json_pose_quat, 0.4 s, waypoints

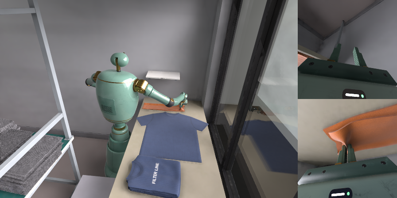R 574 -472 834, 44 17 -88, -35 94 1, 6. L 353 205 835, 37 -20 -91, 48 88 0, 39. Base. Camera -1192 -948 1877, 79 40 -47, 46 -89 1
{"right": {"position": [0.574, -0.472, 0.834], "rotation": [0.240, -0.173, 0.954, 0.047], "gripper": 0.006}, "left": {"position": [0.353, 0.205, 0.835], "rotation": [0.209, 0.244, 0.946, -0.052], "gripper": 0.039}, "base": [0.000, 0.000, 0.000]}

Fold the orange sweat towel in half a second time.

{"right": {"position": [0.573, -0.468, 0.852], "rotation": [0.238, -0.175, 0.954, 0.048], "gripper": 0.001}, "left": {"position": [0.353, 0.206, 0.834]}}
